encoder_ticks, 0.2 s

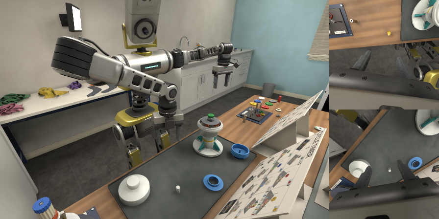R joints 113 29 -123 124 -84 61 117, 332 -98 181, 0 1 -100, 49 87 1, 70. L joints 99 105 -85 132 -83 102 9, 251 403 276, 1 0 -100, -32 -95 0, 70. Torso joints 457. Base. Camera 728 -448 578, -69 58 -44, 66 75 -3
3334,2380,646,3462,1087,2744,3379,70,3179,3246,1079,3552,1107,3205,2146,70,457,0,0,2048

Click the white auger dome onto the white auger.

3322,2501,600,3510,1017,2753,3315,70,3179,3246,1079,3553,1106,3206,2147,70,457,0,0,2048
